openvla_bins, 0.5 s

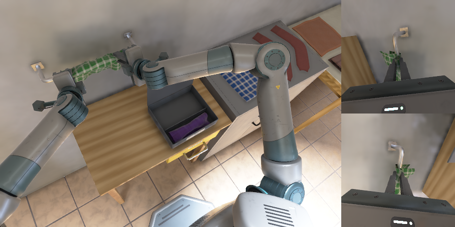R -201 -217 865, -60 -39 70, 18 79 59, 14. L -361 -138 807, -36 -50 78, -18 -79 -59, 12. Base. Camera 1054, 9 -46 -89

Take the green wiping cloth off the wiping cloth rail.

129 129 126 128 128 128 14 129 129 127 128 128 128 10 128 128 128
